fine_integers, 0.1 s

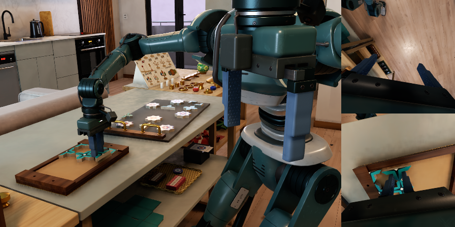R 449 -251 47, 0 0 -100, 73 68 0, 21. L 358 472 339, 0 0 -100, 0 100 0, 110. Base. Camera 589 792 479, -34 -89 -29, -93 36 -3
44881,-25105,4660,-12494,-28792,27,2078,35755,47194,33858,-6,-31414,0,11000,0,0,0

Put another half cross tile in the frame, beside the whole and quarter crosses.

44884,-25109,4211,-12466,-28729,-45,1547,35757,47190,33861,-7,-31415,-1,11000,-11,-10,0
